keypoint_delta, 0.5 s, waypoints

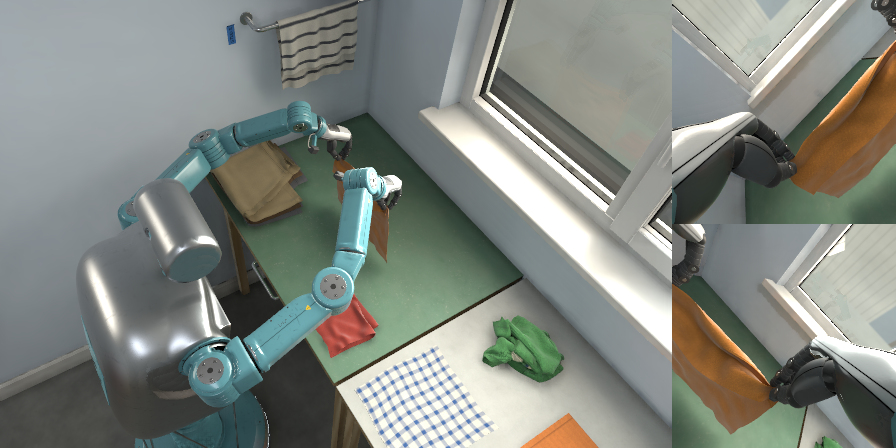R 177 1138 986, 8 99 7, 76 -11 64, 0, tips 15 37 126, 23 50 126, 4 51 126. L 52 1163 1197, 10 99 5, -90 11 -42, 0, tips 15 -40 123, 21 -54 125, 4 -53 124. Base. Camera 2218, 3 78 62, 100 -3 0

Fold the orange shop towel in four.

R516501510503501502503500502t501518494i497489495m500494497 L516501510502500501502500501t501495498i500504499m500500500 B500500500
